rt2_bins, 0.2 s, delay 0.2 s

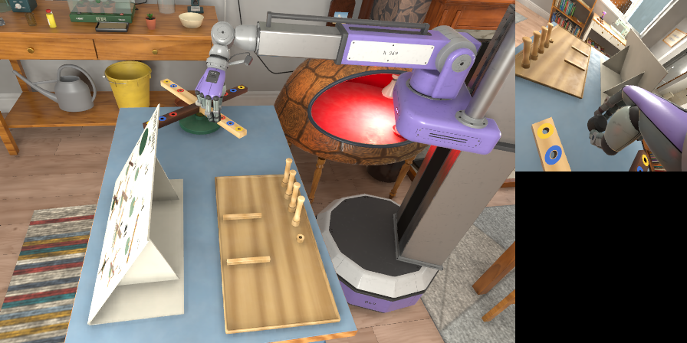R 723 322 145, 0 1 -100, -1 100 1, 24, tips 15 27 122, 24 66 123, 6 67 123, -8 28 65, -17 31 56. Camera 427 1177 730, 13 -73 -67, -97 -24 8

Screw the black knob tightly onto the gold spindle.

0 151 97 130 129 128 125 231 128 128 128 128 128 128 128 128 128 128 128 128 128 128 128
